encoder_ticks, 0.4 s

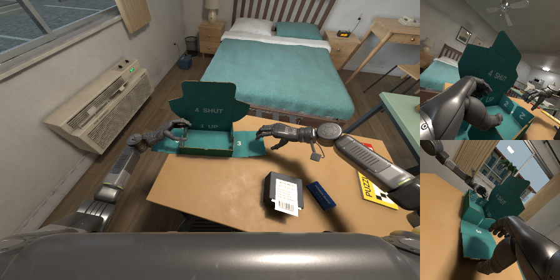R joints 22 63 -35 97 121 -45 -72, 430 -255 879, 17 37 -91, 39 83 41, 74, tips 15 1 125, 21 90 126, 4 89 125, -12 89 121, -27 90 109. L joints 18 24 -16 74 123 -58 -34, 477 109 893, -14 -96 -24, -89 23 -39, 55, tips 21 -15 125, 21 -85 125, 4 -86 125, -12 -87 121, -23 -88 109. Torso joints 330. Base. Head 0 54. Camera 71 -2 1411, 57 0 -82, 0 -100 0
2294,2769,1644,3149,3421,1532,1230,74,15,1,125,21,90,126,4,89,125,-12,89,121,-27,90,109,2249,2324,1867,2889,3449,1386,1658,55,21,-15,125,21,-85,125,4,-86,125,-12,-87,121,-23,-88,109,330,0,0,2048,2048,2663

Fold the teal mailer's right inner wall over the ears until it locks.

2228,2739,1683,3112,3469,1558,1149,68,16,6,125,21,87,126,4,88,125,-12,89,121,-27,91,109,2245,2320,1868,2881,3450,1383,1650,62,15,-8,125,21,-85,125,4,-86,125,-13,-87,121,-27,-89,109,330,0,0,2048,2048,2663
